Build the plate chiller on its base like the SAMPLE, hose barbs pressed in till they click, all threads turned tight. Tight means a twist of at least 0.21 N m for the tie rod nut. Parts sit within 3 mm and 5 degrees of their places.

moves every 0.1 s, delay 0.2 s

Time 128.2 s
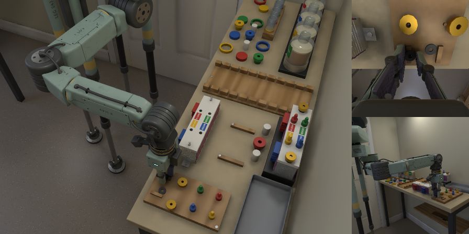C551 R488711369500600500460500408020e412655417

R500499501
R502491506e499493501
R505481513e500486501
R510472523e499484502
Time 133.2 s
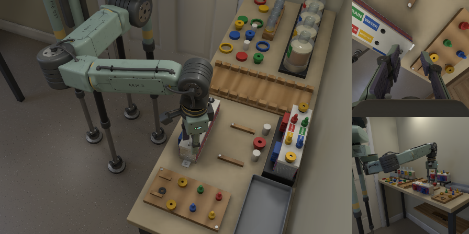C551 R507692381500600501524501403039e424647412

R481516453499482500500
R482515454499482500500
R484514459498484500500
R489515472498489500500
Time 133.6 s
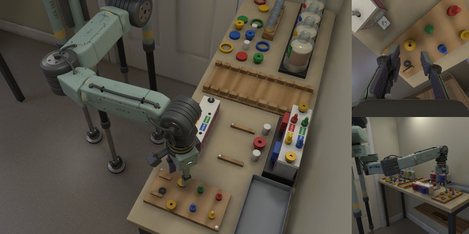C551 R499699361500600502549501413039e425652411

R495515486499494501500
R499510494499497501500e501501500
hold
hold
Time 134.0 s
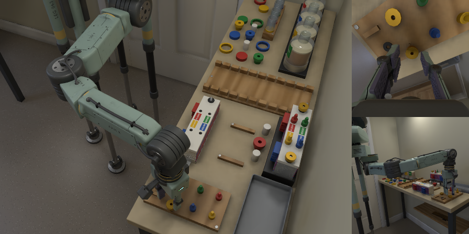C551 R493705348500600501563501423039e428655409

hold
R501506499
R501511499
R501512500
